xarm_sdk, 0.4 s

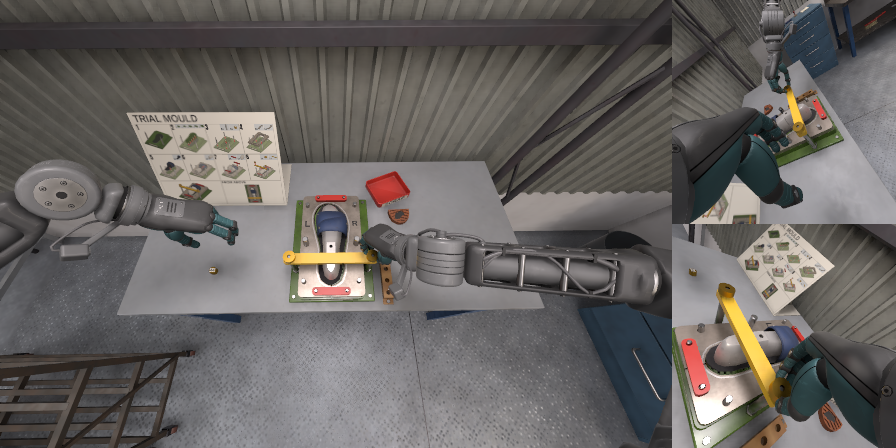R 412 -96 130, -1 1 -100, 82 58 0, 21, tips 9 28 123, 23 64 125, 6 64 125, -10 43 56. L 409 264 233, 0 0 -100, -19 98 0, 59, tips 15 -9 125, 24 -84 125, 6 -84 125, -10 -40 66. Base. Head 0 63. Camera 223 0 679, 45 0 -89, 0 -100 0
right.set_servo_cartesian([412.0, -96.2, 130.4, -179.9, -0.6, 125.4])
right.set_gripper_position(186)
right.move_thumb(9.1, 28.5, 123.4)
right.move_index(23.4, 64.4, 124.7)
right.move_middle(6.1, 64.5, 124.9)
right.move_ring(-10.4, 43.0, 55.9)
left.set_servo_cartesian([409.0, 264.2, 233.3, 179.9, -0.1, -169.1])
left.set_gripper_position(525)
left.move_thumb(14.8, -9.5, 124.7)
left.move_index(23.9, -83.7, 124.9)
left.move_middle(6.0, -83.9, 125.3)
left.move_ring(-10.1, -40.2, 66.0)
base.move(0.0, 0.0, 0.0)
head.move(-0.1, 63.2)

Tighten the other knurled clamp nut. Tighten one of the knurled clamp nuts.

right.set_servo_cartesian([410.5, -95.1, 131.2, -179.7, -0.6, 124.8])
right.set_gripper_position(305)
right.move_thumb(10.4, 18.3, 123.6)
right.move_index(23.5, 74.7, 124.9)
right.move_middle(6.0, 74.0, 125.3)
right.move_ring(-10.4, 42.1, 58.0)
left.set_servo_cartesian([408.5, 264.5, 233.2, 179.9, -0.1, -169.1])
left.set_gripper_position(524)
left.move_thumb(14.8, -9.6, 124.7)
left.move_index(23.8, -83.8, 124.9)
left.move_middle(6.0, -84.0, 125.3)
left.move_ring(-10.1, -40.2, 66.1)
base.move(0.0, -0.1, 0.0)
head.move(-0.2, 63.2)
